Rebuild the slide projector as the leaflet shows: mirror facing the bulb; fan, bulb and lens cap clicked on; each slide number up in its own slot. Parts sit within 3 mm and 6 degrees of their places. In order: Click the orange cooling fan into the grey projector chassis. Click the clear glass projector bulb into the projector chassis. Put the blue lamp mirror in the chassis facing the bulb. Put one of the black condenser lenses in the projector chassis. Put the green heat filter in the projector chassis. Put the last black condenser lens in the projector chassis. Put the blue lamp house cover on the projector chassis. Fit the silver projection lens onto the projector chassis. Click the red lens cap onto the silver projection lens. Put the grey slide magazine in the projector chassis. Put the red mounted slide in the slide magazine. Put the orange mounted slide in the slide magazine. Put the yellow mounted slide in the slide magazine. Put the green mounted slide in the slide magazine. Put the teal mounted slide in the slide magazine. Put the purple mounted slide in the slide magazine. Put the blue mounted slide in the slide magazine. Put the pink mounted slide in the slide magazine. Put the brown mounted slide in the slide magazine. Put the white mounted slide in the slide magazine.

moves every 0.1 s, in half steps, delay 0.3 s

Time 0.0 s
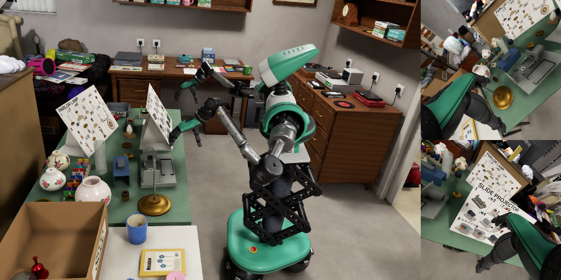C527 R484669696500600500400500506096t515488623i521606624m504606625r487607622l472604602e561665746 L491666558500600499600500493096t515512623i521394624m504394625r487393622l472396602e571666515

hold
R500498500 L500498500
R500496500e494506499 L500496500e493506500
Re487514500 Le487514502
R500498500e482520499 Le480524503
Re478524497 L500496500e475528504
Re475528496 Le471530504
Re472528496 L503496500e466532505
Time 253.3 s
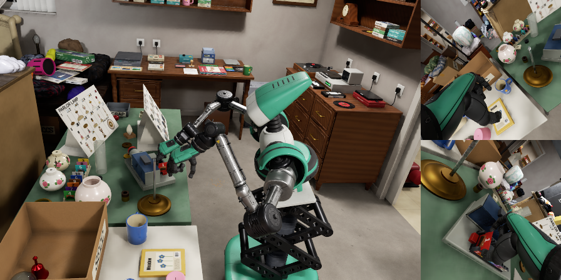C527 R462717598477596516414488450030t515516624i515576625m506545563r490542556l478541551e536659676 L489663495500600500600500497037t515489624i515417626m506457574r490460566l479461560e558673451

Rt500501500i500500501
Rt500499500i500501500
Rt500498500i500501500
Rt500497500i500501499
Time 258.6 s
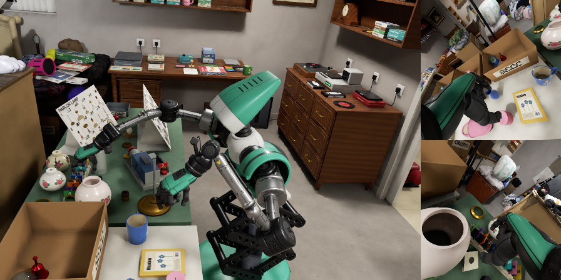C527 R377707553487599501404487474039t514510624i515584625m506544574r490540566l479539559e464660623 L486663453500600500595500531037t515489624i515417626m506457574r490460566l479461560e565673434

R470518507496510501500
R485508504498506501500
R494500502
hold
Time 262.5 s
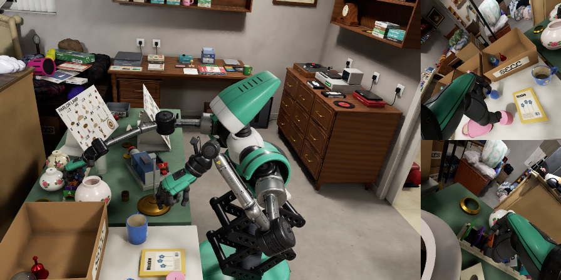C527 R366723555487599498401487489009t516529623i516563623m506544569r490540561l479540556e463669612 L486663453500600500595500531037t515489624i515417626m506457574r490460566l479461560e565673434

Rt500504500i501496500m500500497l500501498
Rt500505499i501495499m500501498r500501498l500501498
Rt500505499i501495499r500501498
Rt499501500i499500500m500501500r500501500
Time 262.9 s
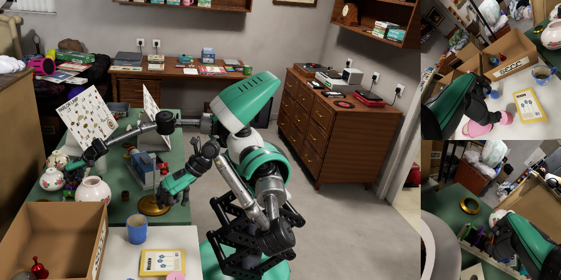C527 R366723555487599498401487489002t516534622i516558623m506544565r490541558l478540553e463669612 L486663453500600500595500531037t515489624i515417626m506457574r490460566l479461560e565673434

Rt499489502i498513502m500500502r500499502l501499503
Rt499476503i498526503m500499506r500499507l500499504
Rt499474502i499526502m500499510r500499505l501498507
Rt499478500r500500503l500499505
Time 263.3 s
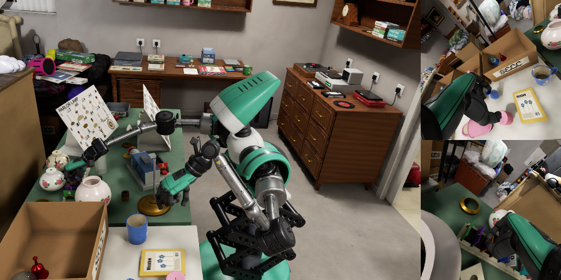C527 R366723555487599498401487489000t516538622i517555623m506545563r490542557l478541551e463669612 L486663453500600500595500531037t515489624i515417626m506457574r490460566l479461560e565673434

Rt499489500i500507500m500500505r500500502l500499504
Rt500497500r500500502
Rt500501500r500500502
R500492500t500502500r500500502
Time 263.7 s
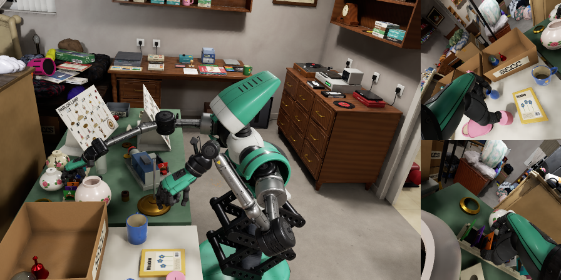C527 R366723555487599498401487489036t515512624i515581625m506543572r490540563l479539558e463669612 L486663453500600500595500531037t515489624i515417626m506457574r490460566l479461560e565673434

R500482500
R500468500
R501460502
R501460502
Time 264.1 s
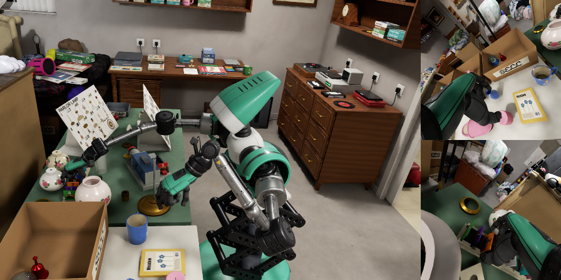C527 R366722555487599498401487489039t515509624i515583626m506543574r490540565l478539560e463668613 L486663453500600500595500531037t515489624i515417626m506457574r490460566l479461560e565673434

R500470500
R500482500
hold
hold
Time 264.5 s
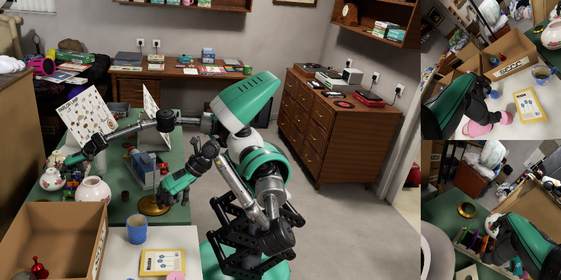C527 R366715555487599498402487489039t515509624i515583626m506543574r490540566l478539560e463665613 L486663453500600500595500531037t515489624i515417626m506457574r490460566l479461560e565673434

hold
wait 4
R498504507492500499500
R497512512482502496500
R497530512485502496500
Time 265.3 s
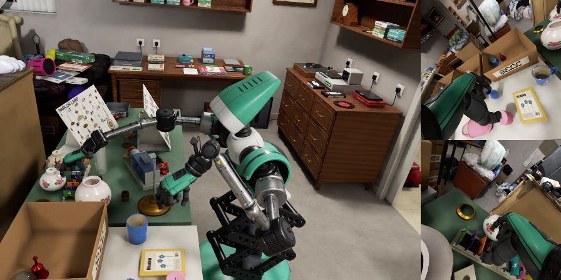C527 R366713555487599498401487489039t515509624i515583626m506543574r490540566l478539560e463665613 L486663453500600500595500531037t515489624i515417626m506457574r490460566l479461560e565673434

R499544506492500499500
R500542500
R500530500
hold
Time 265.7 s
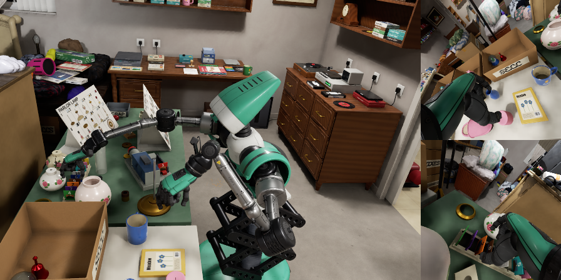C527 R365717557489599489401488491039t515509624i515583626m506543574r490540566l478539560e463669617 L486663453500600500595500531037t515489624i515417626m506457574r490460566l479461560e565673434

R501504502
hold
Rt500505500i500495500
hold
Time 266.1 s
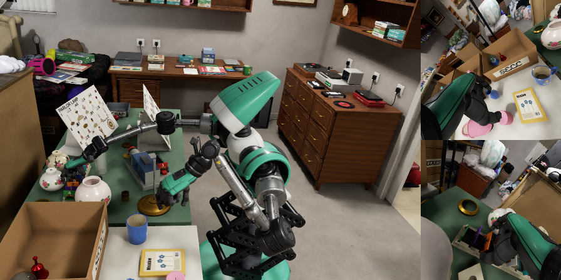C527 R365723557489599488401488491039t515509624i515583626m506543574r490540566l478539560e463671616 L486663453500600500595500531037t515489624i515417626m506457574r490460566l479461560e565673434

Ri500495500
Rt500504500i500495500
Ri500495500
Rt500499500i500499500
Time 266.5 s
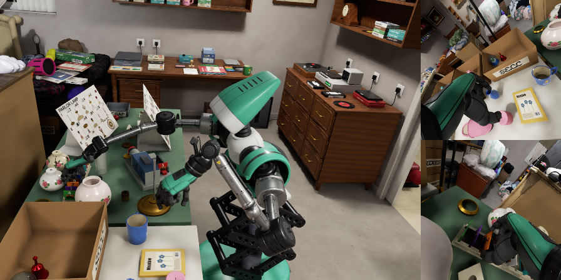C527 R365723557489599488401488491032t515514624i515579626m506543574r490540566l478539560e463671616 L486663453500600500595500531037t515489624i515417626m506457574r490460566l479461560e565673434

Rt500504499i500495499m500500499l501501499
Rt501509499i501491499m500500497r500500497l501501497
Rt501512498i501489498
Rm500500497r500500497l501500497
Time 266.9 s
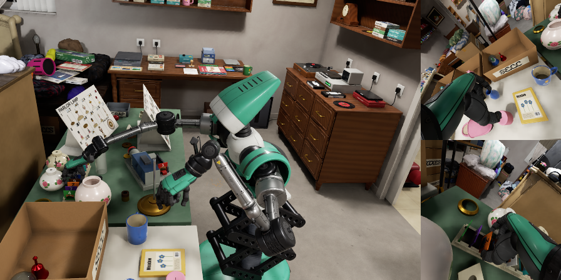C527 R365723557489599488401488491031t515514624i515577626m506543574r490540566l478539560e463671616 L486663453500600500595500531037t515489624i515417626m506457574r490460566l479461560e565673434

Rt500513499i501488498m500500497r500500497l500500498
Rm500500497r500500497l500500498
Rm500500497r500500497l500500498
Rm500500497r500500497l500501498
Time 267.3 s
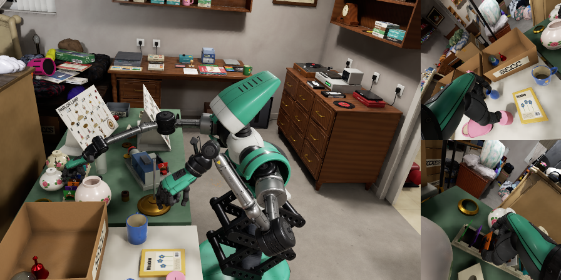C527 R365723557489599488401488491029t515515624i515575625m506543570r490540562l479540556e463671616 L486663453500600500595500531037t515489624i515417626m506457574r490460566l479461560e565673434

hold
R500488500t501513498m500500497r500501498l500501498
R500466500e500480503
R506444501500498500500e501468512
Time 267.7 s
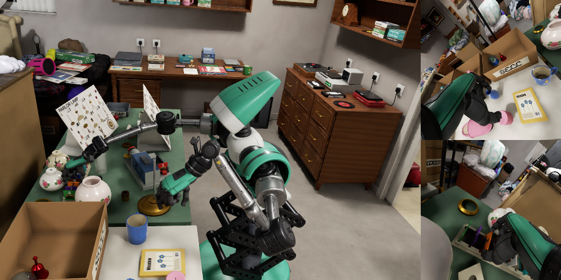C527 R365723557489599488401488491029t515515624i515575625m506543566r490540559l479540553e463671616 L486663453500600500595500531037t515489624i515417626m506457574r490460566l479461560e565673434

R516428505500494500500t501512498m500501498r499501499l500501499
R534422509501488502500
R556418515502484503500
R568420517502482503500m500501500r500501499l500500499
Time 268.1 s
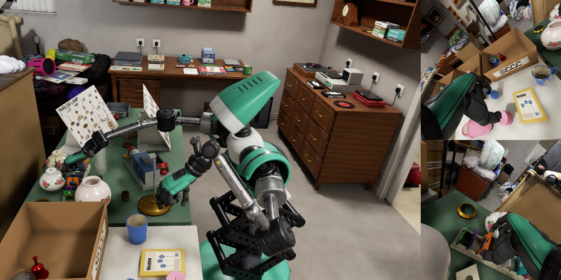C527 R366715557489599488401488490029t515516624i515576625m506543564r491541557l478541552e463667617 L486663453500600500595500531037t515489624i515417626m506457574r490460566l479461560e565673434

R568426517501482502500e523468570
R557440512501484502500
R540458507500488500500
R522476503500492500500
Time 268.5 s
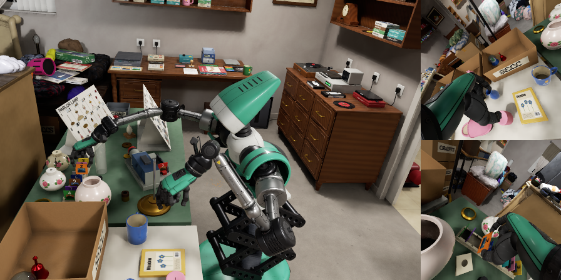C527 R378698560487598488404485478030t515515624i515575625m506545563r490542556l478542551e466660632 L486663453500600500595500531037t515489624i515417626m506457574r490460566l479461560e565673434

R510490503
hold
hold
hold
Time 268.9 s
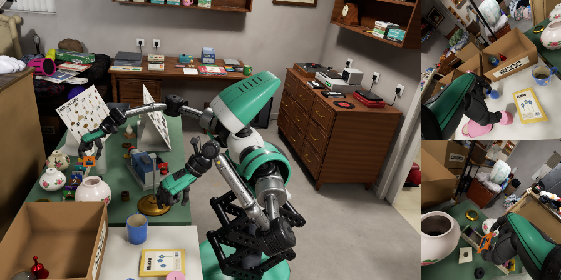C527 R385690561487598488406484471030t515515624i515575625m506545563r490542556l478542551e469657640 L486663453500600500595500531037t515489624i515417626m506457574r490460566l479461560e565673434

hold
R500500500
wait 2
B496500497
B485501490
R502498503 B469503479
B456504470
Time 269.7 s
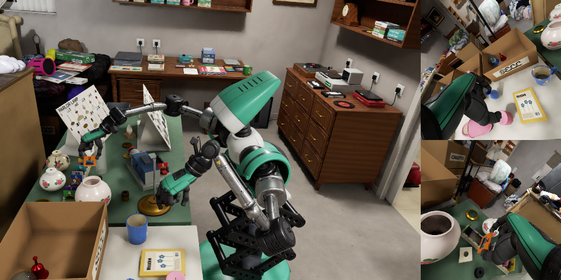C527 R385690561487598488406484471030t515515624i515575625m506545563r490542556l478542551e469657640 L486663453500600500595500531037t515489624i515417626m506457574r490460566l479461560e565673434

B448505465
B446505464
B450504466
B461503472
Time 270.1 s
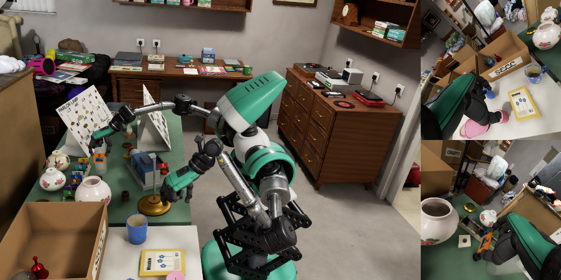C527 R396691575487598489404485476030t515515624i515575625m506545563r490542556l478542551e485657648 L490664460500600500597500526037t515489624i515417626m506457574r490460566l479461560e569673437

B475502482
B489501493
hold
hold
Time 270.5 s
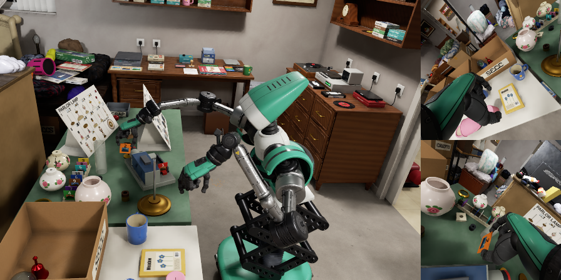C527 R421690598485598490402483486030t515515624i515575625m506545563r490542556l478542551e516657662 L503663474499600500599501516037t515489624i515417626m506457574r490460566l479461560e577673443

hold
R504494502500498500500
hold
hold
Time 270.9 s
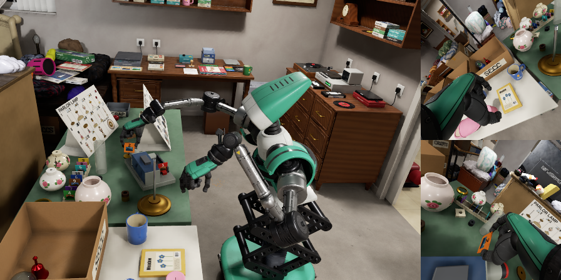C527 R421691598485598490402484487030t515515624i515575625m506545563r490542556l478542551e517657662 L502664475500600500599500515037t515489624i515417626m506457574r490460566l479461560e578673443

hold
hold
hold
R522496503501496502500
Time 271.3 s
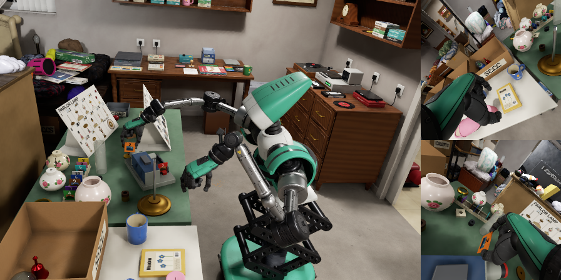C527 R422690599485598490402484486030t515515624i515575625m506545563r490542556l478542551e517657662 L503663475500600500599500515037t515489624i515417626m506457574r490460566l479461560e578673443

R548496507501490502500
R578494511502482503500
R600494513502476503500
R611504511504472505500
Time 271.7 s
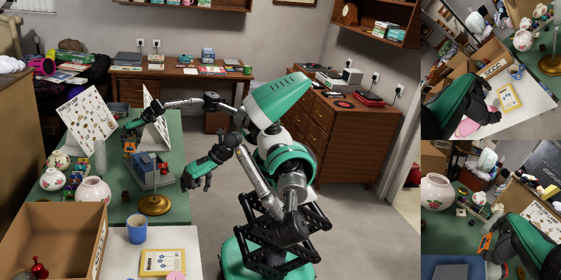C527 R424691599485598490403484484030t515515624i515575625m506545563r490542556l478542551e519657666 L503663475500600500599500515037t515489624i515417626m506457574r490460566l479461560e578673443

R609520508504470505500e567514562
R595538503504470502500e560516550
R577550502503474500500e550518537
R554546499503480500500
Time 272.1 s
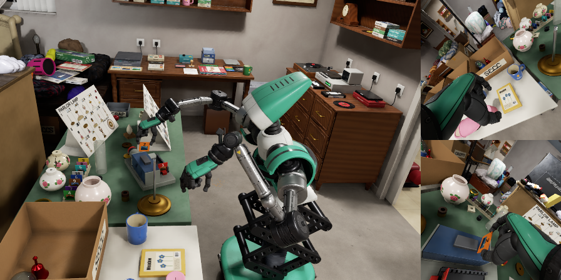C527 R445691601483598490408480467030t515515624i515575625m506545563r490542556l478542551e533660681 L503663475500600500599500515037t515489624i515417626m506457574r490460566l479461560e578673443

R536532501501488502500
R517518500500494500500
hold
hold
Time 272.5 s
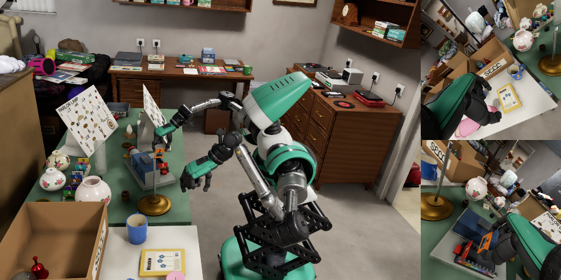C527 R459700602482598490415480452030t515515624i515575625m506545563r490542556l478542551e541663687 L503663475500600500599500515037t515489624i515417626m506457574r490460566l479461560e578673443

hold
hold
hold
hold
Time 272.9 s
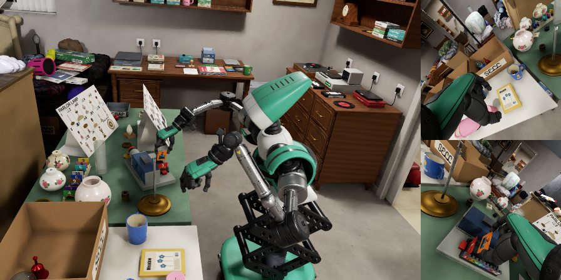C527 R460702602483598489415480451030t515515624i515575625m506545563r490542556l478542551e541663687 L503663475500600500599500515037t515489624i515417626m506457574r490460566l479461560e578673443

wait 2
R503504500498500504500
R506510501496500508500
R506522501498500507500
R503528500
R502526499
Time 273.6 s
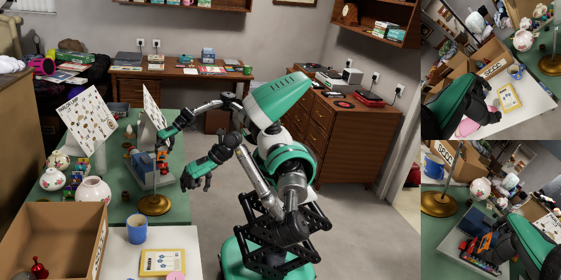C527 R461703602480597488416477451030t515515624i515575625m506545563r490542556l478542551e543664688 L503663475500600500599500515037t515489624i515417626m506457574r490460566l479461560e578673443

R500522500
R500518500
R501514502
R504508502
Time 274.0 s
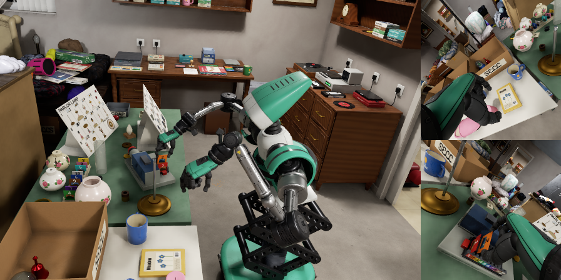C527 R461708602479597488416476451030t515515624i515575625m506545563r490542556l478542551e543665688 L503663475500600500599500515037t515489624i515417626m506457574r490460566l479461560e578673443

R505504504
R503506500502500496500
R499510498504500492500
R495516496507500490500t500512498r500501500
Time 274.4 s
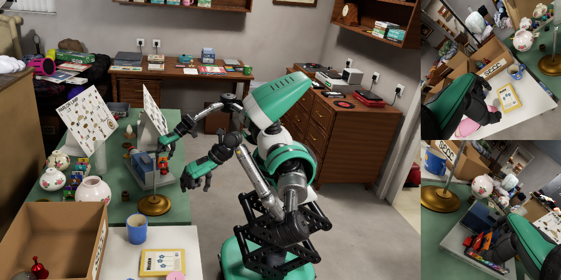C527 R461710602479597488416476451030t515515624i515576625m506545563r490542556l478542551e543666688 L503663475500600500599500515037t515489624i515417626m506457574r490460566l479461560e578673443

R492518496508500487500
R492518496506500488500
R496516498504500492500
R499512498
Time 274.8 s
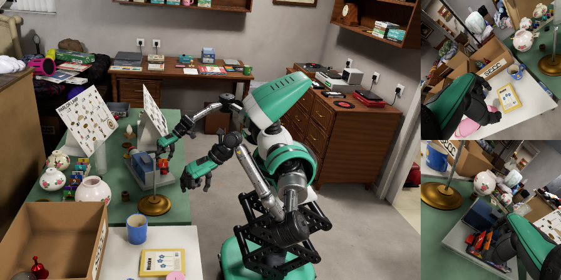C527 R461713602484598491415482450030t515516624i515576625m506545563r490543556l478542551e541666687 L503663475500600500599500515037t515489624i515417626m506457574r490460566l479461560e578673443

R500506500502500499500
R500502500
hold
hold
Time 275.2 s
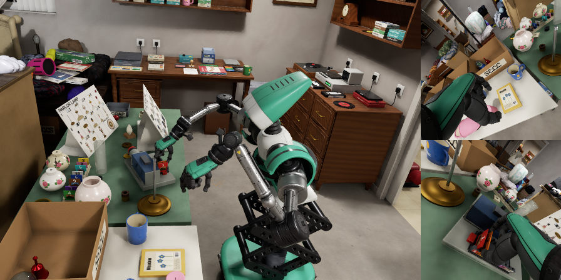C527 R460716601490599494414488450030t514516624i515576625m506545563r490543556l478542551e537666684 L503663475500600500599500515037t515489624i515417626m506457574r490460566l479461560e578673443

R503500500t500509499i501491499
Rt500503500i500497500
R504500502t500499500i500501500
R502496503t500498500i500501500
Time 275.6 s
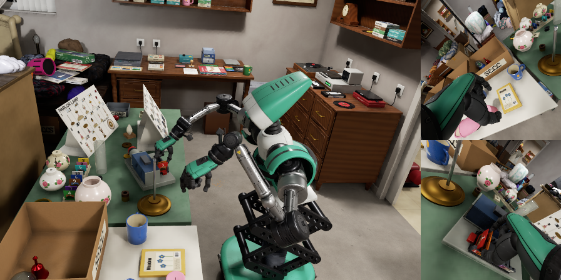C527 R460717601490599494414488450030t514516624i515576625m506545563r490543556l478542551e537666684 L503663475500600500599500515037t515489624i515417626m506457574r490460566l479461560e578673443

R501480502t500498500i500501500
R501462502t500497500i500501500
R500444507t500499500e504482502
R499438518500504500500t500498500i500503500m500499503r500498502l500499502e509480506
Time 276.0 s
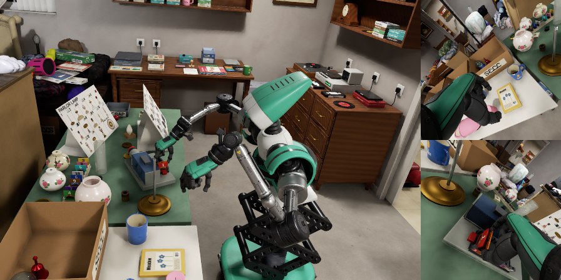C527 R460715602490599494414488450033t514514624i515579625m506545563r490543556l478542551e538666685 L503663475500600500599500515037t515489624i515417626m506457574r490460566l479461560e578673443

R496436545497510500500t500497500i500505500m500500506r500497504l500499503e525488514
R495438569494516499500t501497500m500500506r500498507l501497504e544494525
R497440585496518501500m500500506l501499505
R497444590497518500500m500499505r500500504
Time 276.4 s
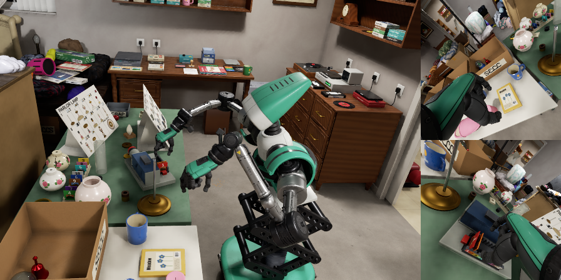C527 R460703606490599494413488453036t514512624i515582626m506544566r490541558l478541552e541663687 L502664475500600500599500515037t515489624i515417626m506457574r490460566l479461560e577673443

R493442588497516500500m500499504r500500502l500500503
R493442588497516500500r500500502
R493442588496518501500r500500502l500500502
R495442586494518499500m500500501
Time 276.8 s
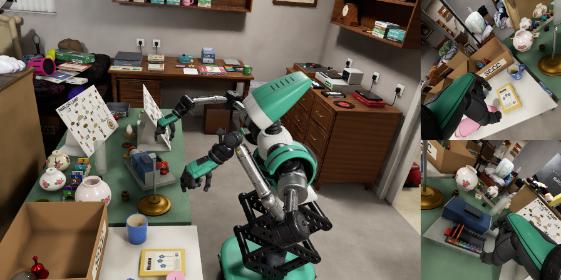C527 R459690625488599492407486465039t515510624i515584625m506544573r490540564l478539557e551663691 L503663475500600500599500515037t515489624i515417626m506457574r490460566l479461560e578673443

R495446579494518499500l501500501
R495454569497518500500
R496466551498516501500
R497476532498510501500
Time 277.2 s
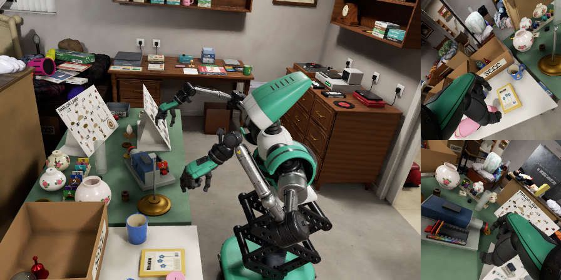C527 R458678643487599489404485478039t515510624i515584625m506544574r490540566l478539559e557663694 L503663475500600500599500515037t515489624i515417626m506457574r490460566l479461560e578673443

R499488516500506500500
hold
R500500500500500500500
hold
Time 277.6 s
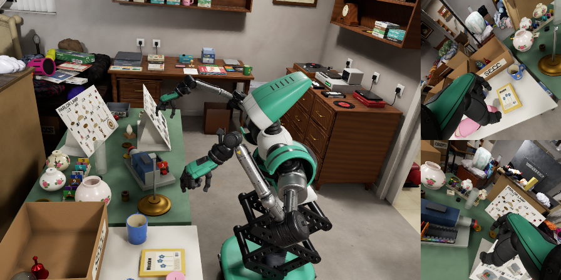C527 R457673651486598489402484486039t515510624i515584625m506544574r490540566l479539559e558663694 L503663475500600500599500515037t515489624i515417626m506457574r490460566l479461560e578673443

hold
hold
B501499506
B502497518
B504495531
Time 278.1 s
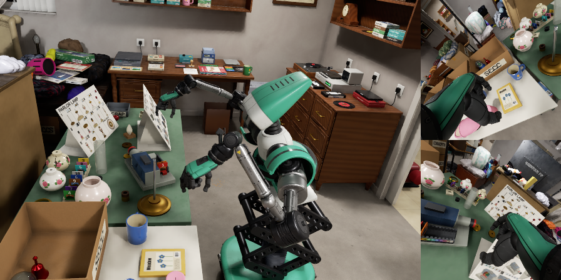C527 R457673651486598489402484486039t515510624i515584625m506544574r490540566l479539559e558663694 L503663475500600500599500515037t515489624i515417626m506457574r490460566l479461560e578673443

B506493542
B508491553
B509489562
B510488570
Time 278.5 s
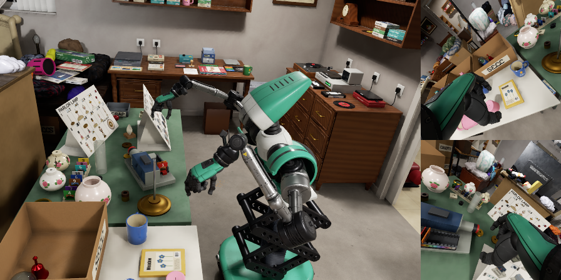C527 R449673639487598488404484478039t515510624i515584625m506544574r490540566l479539559e546663691 L509663468500600500597500523037t515489624i515417626m506457574r490460566l479461560e587673443

B510487575
B511487578
R502498499 B511487579
B511487577
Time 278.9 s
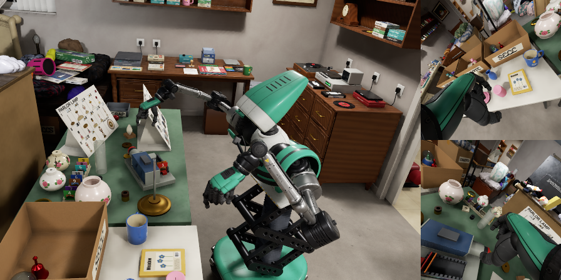C527 R434673610490598485410485459039t515510624i515584625m506544574r490540566l479539559e519663680 L527663454500600500591500542037t515489624i515417626m506457574r490460566l479461560e608673445

B510488573
B510489567
B508490560
B507491550
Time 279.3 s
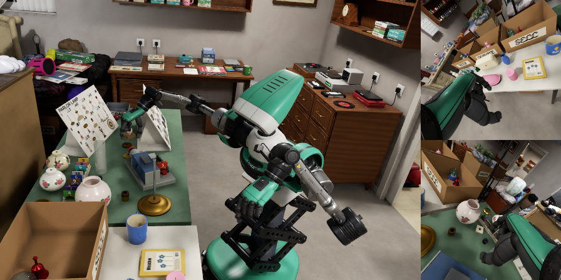C527 R425673574493598484421485440039t515510624i515584625m506544574r490540566l479539559e491663661 L550663443500600500579500562037t515489624i515417626m506457574r490460566l479461560e631673452

B505493538
B504495526
B502498513
hold
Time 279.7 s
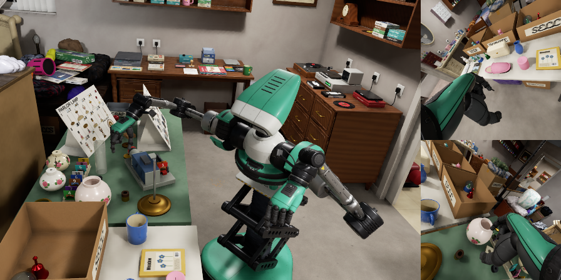C527 R423673551496598483431485430039t515510624i515584625m506544574r490540566l479539559e478663649 L565663439500600500569500572037t515489624i515417626m506457574r490460566l479461560e643673459

hold
hold
hold
hold
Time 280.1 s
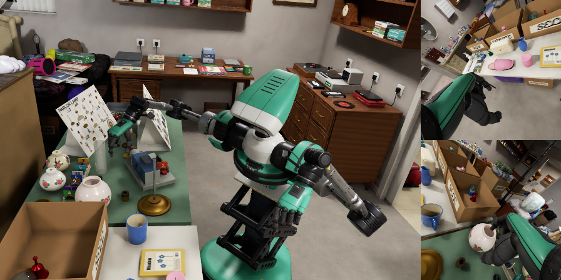C527 R423673546496598483433485427039t515510624i515584625m506544574r490540566l479539559e473663643 L569663438500600500567500574037t515489624i515417626m506457574r490460566l479461560e648673462

hold
hold
R486506511500502500500
R466514521499506498500
R445524534499508498500
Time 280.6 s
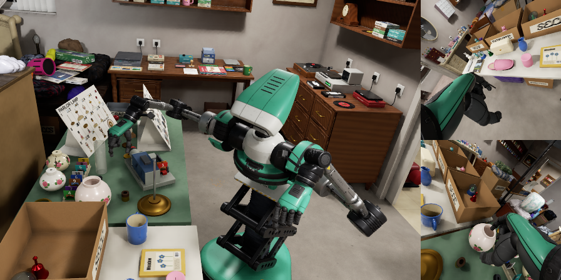C527 R423673546496598483433485427039t515510624i515584625m506544574r490540566l479539559e473663643 L569663438500600500567500574037t515489624i515417626m506457574r490460566l479461560e647673462

R428530544497510500500
R417532550496514498500
R416534551496516498500
R417536553496518498500
